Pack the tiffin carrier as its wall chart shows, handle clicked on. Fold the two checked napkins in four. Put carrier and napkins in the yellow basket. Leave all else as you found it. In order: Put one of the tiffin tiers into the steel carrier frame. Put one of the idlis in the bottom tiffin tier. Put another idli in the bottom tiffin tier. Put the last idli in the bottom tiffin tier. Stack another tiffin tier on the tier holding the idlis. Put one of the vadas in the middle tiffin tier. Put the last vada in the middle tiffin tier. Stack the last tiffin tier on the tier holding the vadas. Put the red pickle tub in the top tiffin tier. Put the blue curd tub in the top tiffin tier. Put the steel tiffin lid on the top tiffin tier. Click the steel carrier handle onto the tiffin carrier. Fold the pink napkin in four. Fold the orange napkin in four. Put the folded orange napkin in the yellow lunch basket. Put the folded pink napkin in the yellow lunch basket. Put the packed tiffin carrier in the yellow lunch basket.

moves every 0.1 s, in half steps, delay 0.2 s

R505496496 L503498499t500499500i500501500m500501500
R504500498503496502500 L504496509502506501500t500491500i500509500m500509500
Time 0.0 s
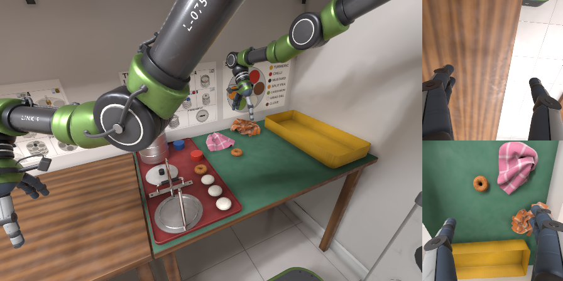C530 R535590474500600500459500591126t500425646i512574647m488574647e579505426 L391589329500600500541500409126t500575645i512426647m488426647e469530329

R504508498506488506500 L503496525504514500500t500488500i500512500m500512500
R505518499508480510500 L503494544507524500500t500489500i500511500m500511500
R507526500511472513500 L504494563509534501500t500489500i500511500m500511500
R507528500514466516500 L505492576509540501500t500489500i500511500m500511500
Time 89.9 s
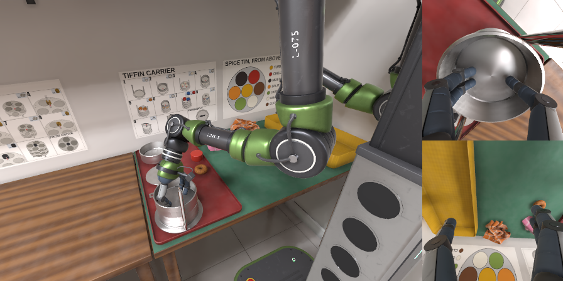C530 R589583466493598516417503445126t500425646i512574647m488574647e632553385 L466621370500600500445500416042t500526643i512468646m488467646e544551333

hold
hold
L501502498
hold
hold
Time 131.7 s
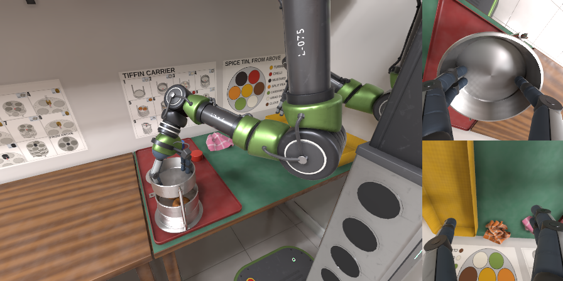C530 R589583466493598516417503445126t500425646i512574647m488574647e632553385 L467599370500600500434500424083t500548647i512448647m488448647e547549331

L501512498
L501512498
L501514498m500474491
L501514498
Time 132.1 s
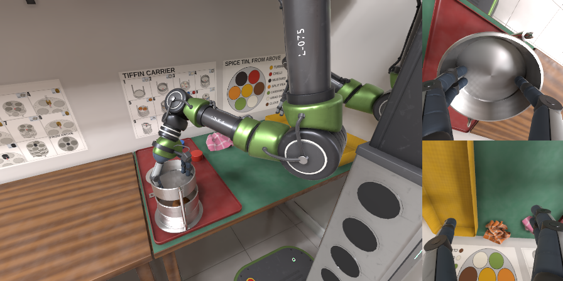C530 R589583466493598516417503445126t500425646i512574647m488574647e632553385 L467602370500600500434500424083t500548647i512448647m488448647e547549331

L501514498
L501512498
L501510498m500473492
hold
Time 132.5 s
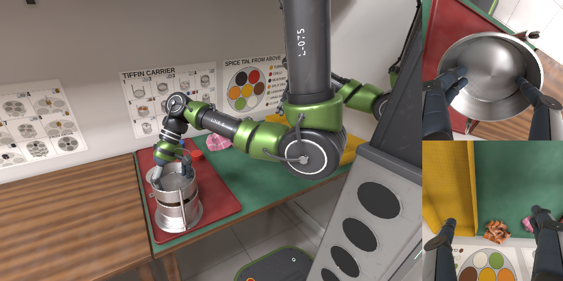C530 R589583466493598516417503445126t500425646i512574647m488574647e632553385 L467605370500600500434500424083t500548647i512448647m488449647e547549331

hold
hold
hold
L501500498
L501504498
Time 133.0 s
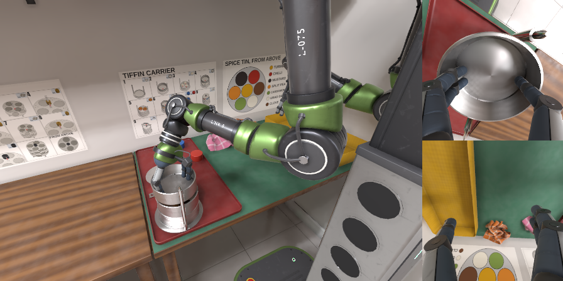C530 R589583466493598516417503445126t500425646i512574647m488574647e632553385 L467606370500600500435500424083t500548647i512448647m488448647e547549331

L501508498
L503510499
L503510499
L501510498i500471490
L501510498
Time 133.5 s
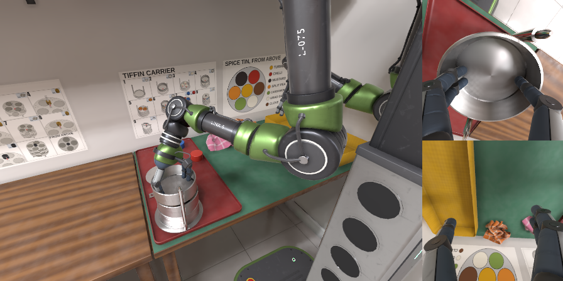C530 R589583466493598516417503445126t500425646i512574647m488574647e632553385 L467607370500600500434500424083t500548647i512448647m488448647e547549331

L501510498
L501510498
L501512498
L501498498i500470491
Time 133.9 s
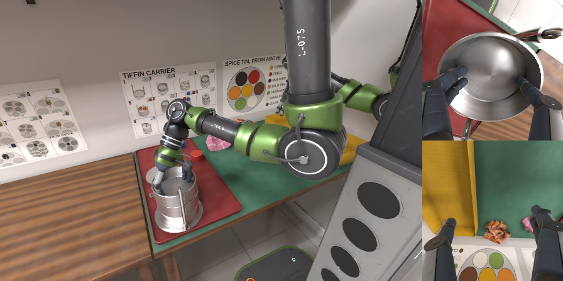C530 R589583466493598516417503445126t500425646i512574647m488574647e632553385 L467609370500600500435500424083t500548647i512449647m488449647e547549331

hold
hold
hold
hold
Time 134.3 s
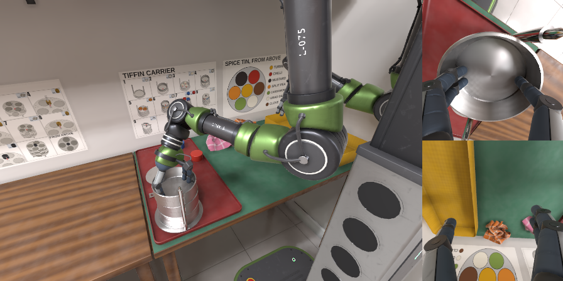C530 R589583466493598516417503445126t500425646i512574647m488574647e632553385 L467609370499600499434499424083t500548647i512448647m488448647e547549330

hold
L503500499t500511498i500492498m500494499
L503500499501502498500t500502499i500501499m500502500
Lt500499499i500503500m500504500
Lt500498499i500504500m500504500
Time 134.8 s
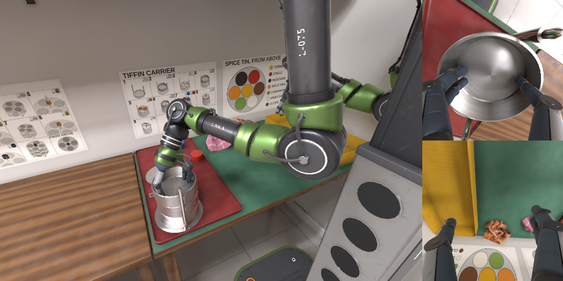C530 R589583466493598516417503445126t500425646i512574647m488574647e632553385 L467609370500600500435500424082t500548647i512449647m488449647e547549331

Lt500497500i500505500m500504500
Lt500497500m500505500
Lt500493500i500504500m500505500
Lt500477496i500516498m500517498
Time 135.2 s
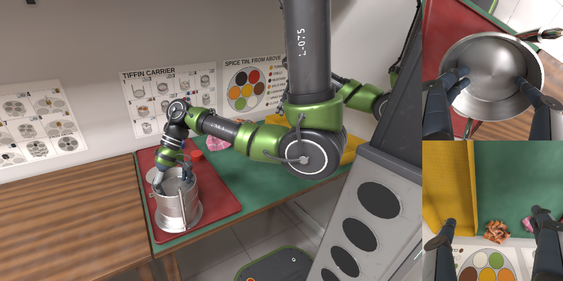C530 R589583466493598516417503445126t500425646i512574647m488574647e632553385 L467609370500600500434500425076t500546646i512453647m488453647e547549331

Lt500493500i500506500m500505500
Lt500506500i500498500m500497500
hold
Lm500495500
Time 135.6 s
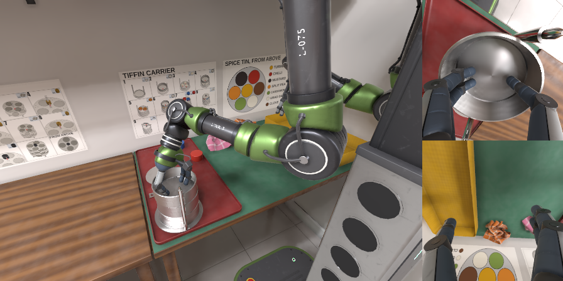C530 R589583466493598516417503445126t500425646i512574647m488574647e632553385 L467609370500600500434500425049t500531644i512464646m488465646e547549331

hold
L500494500
L502482501
L502468501
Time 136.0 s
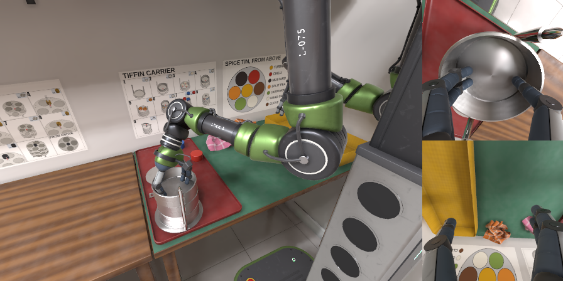C530 R589583466493598516417503445126t500425646i512574647m488574647e632553385 L467609370500600500434500425069t500543645i512458647m488458647e547549331

L504456500
L507450504500502500500
L512448512500506500500
L512454515500508500500
